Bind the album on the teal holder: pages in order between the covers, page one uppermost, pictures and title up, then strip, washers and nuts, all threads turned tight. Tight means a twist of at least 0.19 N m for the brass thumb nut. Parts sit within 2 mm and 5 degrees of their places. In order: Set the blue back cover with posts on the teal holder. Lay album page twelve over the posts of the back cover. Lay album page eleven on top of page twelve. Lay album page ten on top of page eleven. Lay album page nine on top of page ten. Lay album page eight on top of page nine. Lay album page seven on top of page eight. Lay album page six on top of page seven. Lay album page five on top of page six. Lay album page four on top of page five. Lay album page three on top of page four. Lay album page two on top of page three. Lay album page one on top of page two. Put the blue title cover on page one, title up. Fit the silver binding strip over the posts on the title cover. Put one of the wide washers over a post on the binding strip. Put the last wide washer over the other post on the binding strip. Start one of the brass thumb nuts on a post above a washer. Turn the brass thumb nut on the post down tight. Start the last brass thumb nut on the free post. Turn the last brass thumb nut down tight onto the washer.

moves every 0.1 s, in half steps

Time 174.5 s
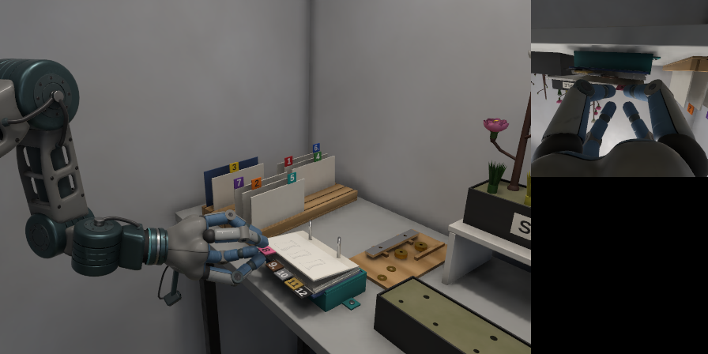C521 R494594408591524535487436576025t500478657i522500658m500522658r478500658e419522393

R482500490500498500500i499500500e485508499
R481498492e476502478
R476490494492488502500e479474459
R467480507478470506500e492430439
R464474521470460509500
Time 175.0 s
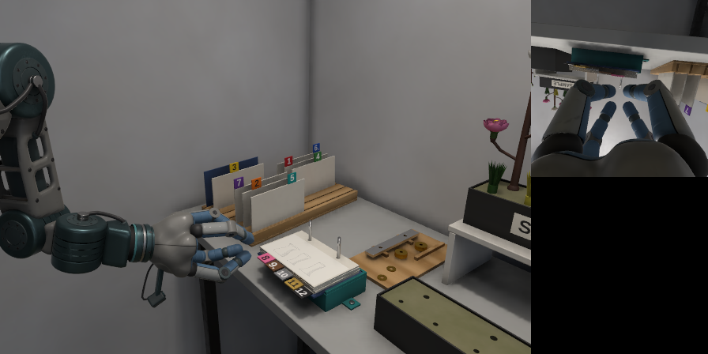C521 R487591408584531545478444580025t500478657i522500658m500522658r479500658e415516386

R470474522469458511500
R473474524472460510500
R471470528472458510500e526394342
R466468529469454511500e522420332
R461466534467450511500
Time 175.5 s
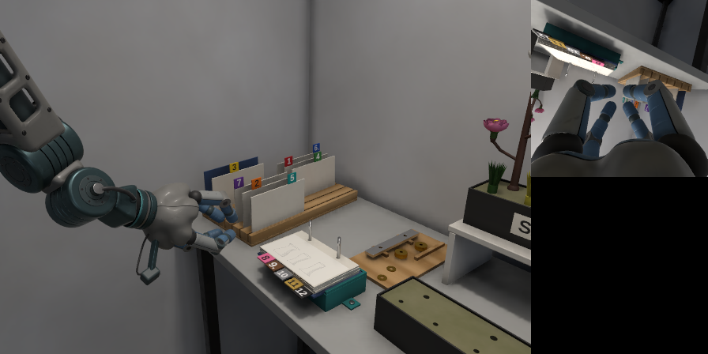C521 R479585415561552560452463580025t500478657i522500658m500522658r479500658e421489355

R460464540466446513500
R459460542463444514500
R461458538463442514500
R463460539463444514500
R464462542463444514500
